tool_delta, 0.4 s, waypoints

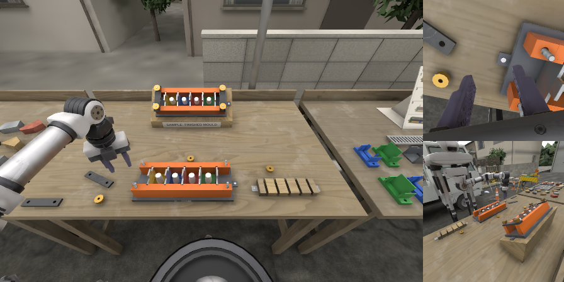R -314 464 343, 0 100 -1, 89 0 46, 44. Base. Head 0 45. Camera 572, 0 71 71, 100 0 0

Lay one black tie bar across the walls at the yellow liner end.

R552421527500500449500 B500500500
